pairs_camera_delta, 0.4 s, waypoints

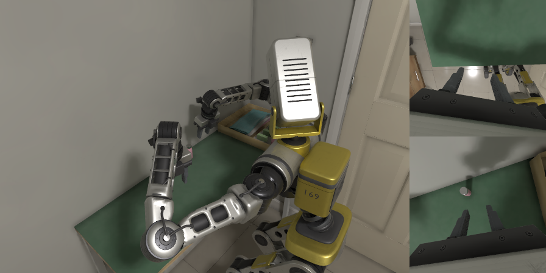R -7 -15 1331, -17 65 74, 72 -42 54, 39. L -97 153 936, 1 79 61, 83 -35 43, 61. Base. Camera 886, -6 -83 -56

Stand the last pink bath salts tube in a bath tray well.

R: position x=-42 y=+8 z=+6 rotation rx=-0.7 ry=-9.7 rz=-6.2 | L: position x=+0 y=+0 z=+0
